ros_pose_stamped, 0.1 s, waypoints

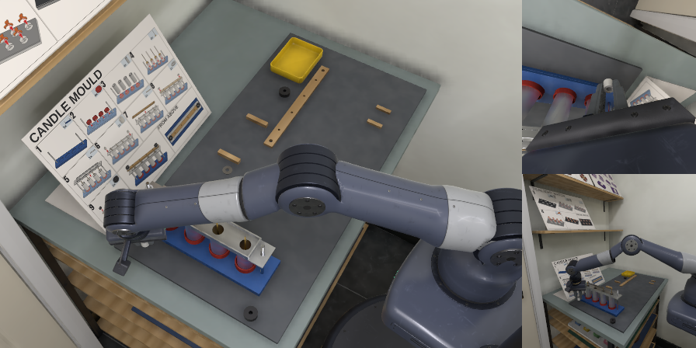R 642 338 63, 18 -19 -97, 71 71 0, 16. Base. Camera 102 642 1166, 34 -44 -83, -79 -62 1
pose: {position: {x: 0.6418, y: 0.3384, z: 0.0628}, orientation: {x: 0.380, y: 0.915, z: -0.051, w: 0.121}}
gripper: {position: 0.0161}
base: {forward: 0.0000, left: 0.0000, turn_left: 0.000}

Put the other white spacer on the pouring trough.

pose: {position: {x: 0.6070, y: 0.3217, z: 0.1172}, orientation: {x: 0.317, y: 0.939, z: -0.043, w: 0.124}}
gripper: {position: 0.0113}
base: {forward: 0.0001, left: -0.0006, turn_left: 0.000}
